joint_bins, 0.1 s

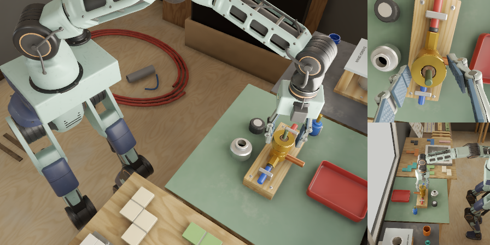R joints -51 64 -46 57 42 74 66, 587 343 119, -1 1 -100, 80 60 0, 66. Torso joints 357. Base. Camera 800 -220 851, -46 43 -78, 68 73 0

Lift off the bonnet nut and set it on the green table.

127 129 126 129 130 129 149 123 128 128 128 128
